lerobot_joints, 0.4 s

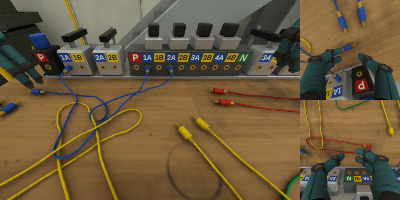R joints 83 82 -74 121 96 -81 -36, 381 -277 122, -1 0 -100, -6 100 0, 25, tips 0 -22 146, 12 21 146, -12 21 147. L joints 79 82 -84 108 90 -65 -76, 442 331 49, 8 -5 -100, 49 87 0, 39, tips 0 28 145, 12 -27 147, -12 -28 146. Torso joints 482. Base. Head 0 43. Camera 191 0 203, 73 0 -68, 0 -100 0
{"right_j1.pos": 83.3, "right_j2.pos": 82.2, "right_j3.pos": -74.1, "right_j4.pos": 121.2, "right_j5.pos": 95.7, "right_j6.pos": -81.5, "right_j7.pos": -36.1, "right_grip.pos": 20, "right_thumb_x.pos": 0.0, "right_thumb_y.pos": -21.8, "right_thumb_z.pos": 145.8, "right_index_x.pos": 11.5, "right_index_y.pos": 20.6, "right_index_z.pos": 146.5, "right_middle_x.pos": -11.5, "right_middle_y.pos": 20.6, "right_middle_z.pos": 146.6, "left_j1.pos": 79.4, "left_j2.pos": 81.5, "left_j3.pos": -84.0, "left_j4.pos": 107.6, "left_j5.pos": 90.2, "left_j6.pos": -65.1, "left_j7.pos": -76.0, "left_grip.pos": 31, "left_thumb_x.pos": 0.0, "left_thumb_y.pos": 28.2, "left_thumb_z.pos": 145.3, "left_index_x.pos": 11.5, "left_index_y.pos": -27.5, "left_index_z.pos": 146.6, "left_middle_x.pos": -11.5, "left_middle_y.pos": -28.3, "left_middle_z.pos": 146.5, "t1.pos": 482.1, "forward.pos": 0.0, "left.pos": 0.0, "turn_left.pos": 0.0, "pan.pos": 0.0, "tilt.pos": 43.0}

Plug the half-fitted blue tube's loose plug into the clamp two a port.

{"right_j1.pos": 83.3, "right_j2.pos": 82.2, "right_j3.pos": -74.1, "right_j4.pos": 121.2, "right_j5.pos": 95.7, "right_j6.pos": -81.5, "right_j7.pos": -36.1, "right_grip.pos": 20, "right_thumb_x.pos": 0.0, "right_thumb_y.pos": -21.9, "right_thumb_z.pos": 145.8, "right_index_x.pos": 11.5, "right_index_y.pos": 20.7, "right_index_z.pos": 146.4, "right_middle_x.pos": -11.5, "right_middle_y.pos": 20.5, "right_middle_z.pos": 146.7, "left_j1.pos": 79.5, "left_j2.pos": 80.5, "left_j3.pos": -83.1, "left_j4.pos": 107.0, "left_j5.pos": 90.9, "left_j6.pos": -67.5, "left_j7.pos": -52.0, "left_grip.pos": 21, "left_thumb_x.pos": 0.0, "left_thumb_y.pos": 21.4, "left_thumb_z.pos": 145.3, "left_index_x.pos": 11.5, "left_index_y.pos": -20.9, "left_index_z.pos": 146.5, "left_middle_x.pos": -11.5, "left_middle_y.pos": -21.6, "left_middle_z.pos": 146.4, "t1.pos": 482.0, "forward.pos": 0.0, "left.pos": 0.0, "turn_left.pos": 0.0, "pan.pos": 0.1, "tilt.pos": 42.9}
